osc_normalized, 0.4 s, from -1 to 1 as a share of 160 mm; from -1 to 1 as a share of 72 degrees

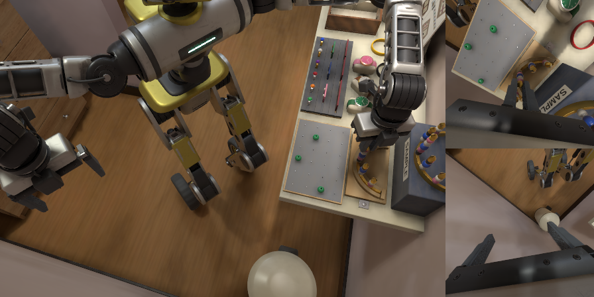R 252 -392 272, 0 0 -100, 0 100 0, 110. L 487 212 108, 0 0 -100, 48 88 0, 12. Base. Camera 627 -238 812, -43 20 -88, 56 82 -9

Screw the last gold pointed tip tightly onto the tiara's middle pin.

[0.000, 0.000, 0.000, 0.000, 0.000, 0.000, -1.00, -0.002, 0.000, 0.003, 0.001, 0.000, -0.005, 0.60, 0.000, 0.000, 0.000]
